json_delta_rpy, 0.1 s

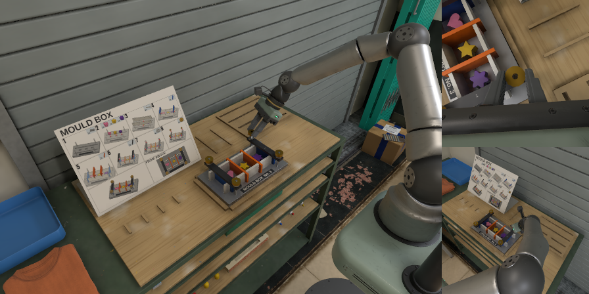R 603 29 120, 20 53 -83, 93 -35 0, 28. Camera -15 710 807, 59 -49 -64, -65 -76 0

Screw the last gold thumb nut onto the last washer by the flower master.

{"arm": {"position": {"x": 0.0, "y": -0.1, "z": -4.5}, "grip": 0.01}}
